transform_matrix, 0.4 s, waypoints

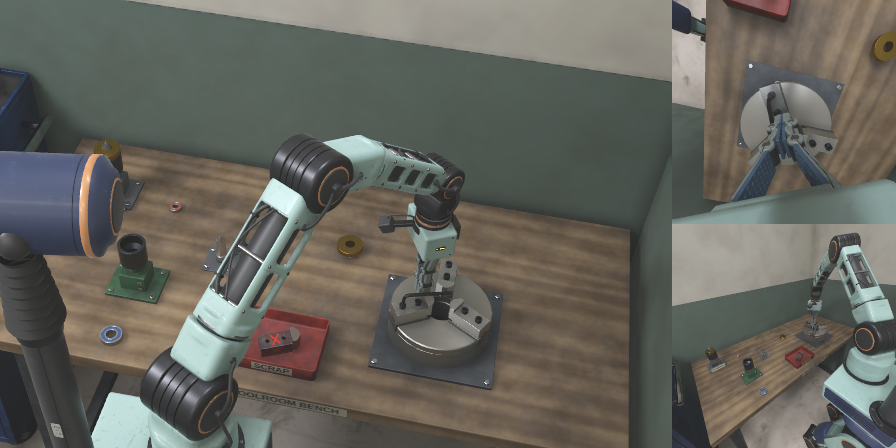R 499 -303 145, -1 0 -100, 89 46 0, 0. Base. Camera -752 -324 1592, 68 11 -72, 18 -98 3
matrix: -0.456 0.890 -0.006 0.499 0.890 0.456 0.002 -0.303 0.004 -0.005 -1.000 0.145; gripper: 0.000
base: 0.000 0.000 0.000

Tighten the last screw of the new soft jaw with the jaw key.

matrix: -0.456 0.890 0.002 0.437 0.890 0.456 -0.002 -0.307 -0.003 0.001 -1.000 0.145
